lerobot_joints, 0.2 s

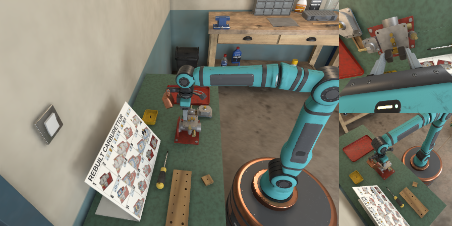R joints -9 -3 101 0 82 -7, 619 84 141, 0 0 -100, -28 96 0, 54. Camera 337 846 871, 33 -67 -66, -91 -41 -4
{"j1.pos": -8.6, "j2.pos": -3.3, "j3.pos": 101.0, "j4.pos": -0.1, "j5.pos": 82.0, "j6.pos": -7.4, "grip.pos": 49}

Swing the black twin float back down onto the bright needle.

{"j1.pos": -8.3, "j2.pos": -4.9, "j3.pos": 103.2, "j4.pos": 0.0, "j5.pos": 81.7, "j6.pos": -7.6, "grip.pos": 48}
